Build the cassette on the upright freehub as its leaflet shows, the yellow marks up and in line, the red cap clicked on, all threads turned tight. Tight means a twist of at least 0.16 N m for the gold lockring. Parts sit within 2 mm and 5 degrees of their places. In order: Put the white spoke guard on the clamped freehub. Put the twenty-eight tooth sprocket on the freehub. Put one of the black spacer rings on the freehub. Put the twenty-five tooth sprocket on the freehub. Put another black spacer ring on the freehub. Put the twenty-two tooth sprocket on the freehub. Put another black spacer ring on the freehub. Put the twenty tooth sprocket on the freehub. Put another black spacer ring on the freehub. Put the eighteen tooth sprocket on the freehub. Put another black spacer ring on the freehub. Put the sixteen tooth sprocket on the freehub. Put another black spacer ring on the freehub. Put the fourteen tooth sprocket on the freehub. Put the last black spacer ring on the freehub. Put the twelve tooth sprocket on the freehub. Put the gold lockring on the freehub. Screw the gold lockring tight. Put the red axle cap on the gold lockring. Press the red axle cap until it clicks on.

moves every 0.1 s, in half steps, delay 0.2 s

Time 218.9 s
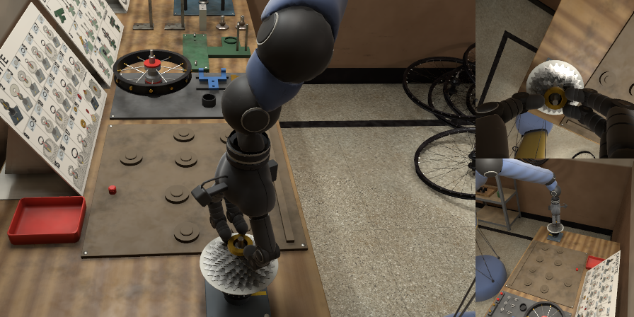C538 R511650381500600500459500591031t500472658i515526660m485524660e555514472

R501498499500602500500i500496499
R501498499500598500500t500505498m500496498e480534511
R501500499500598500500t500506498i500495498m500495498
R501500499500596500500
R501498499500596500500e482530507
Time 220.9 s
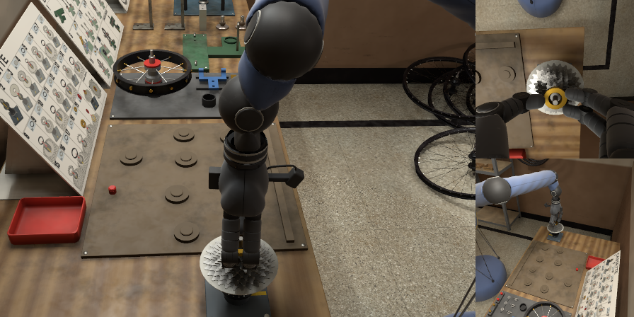C538 R511650381500600500489500401030t500473658i515526660m485524660e541539483

R503500500500586500500e501496499
R503500500500574500500e514466489
R503500500500562503500e517460486
R503500500500536503500
R503500500500512500500
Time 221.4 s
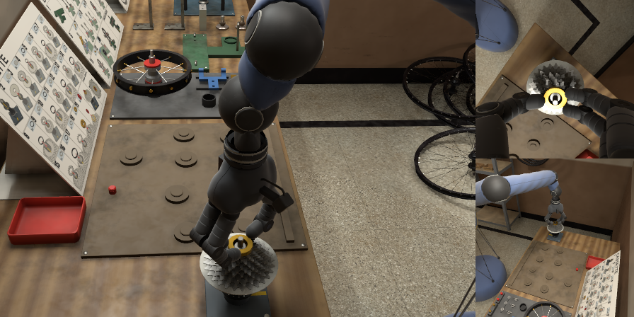C538 R511650382500600500422500438030t500473658i515526660m485524660e542538483

hold
hold
R503496500500500500500
hold
hold
hold
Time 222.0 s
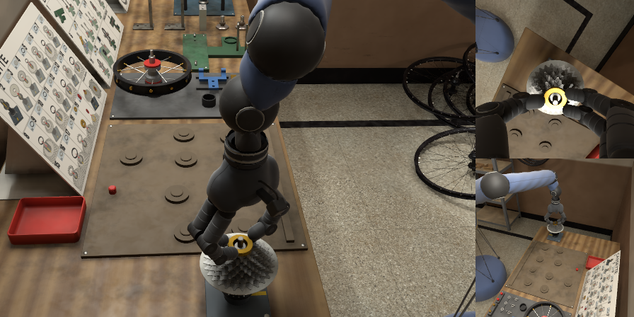C538 R511650382501600500415501447030t500473659i515526661m485524660e543535482

R503496500500500500500
hold
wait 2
R503498500499498501500t500508497i500493497m500492496
R503500500500494503500t500503499i500497499m500497499
R503500500500492503500t500499500i500501500m500501500
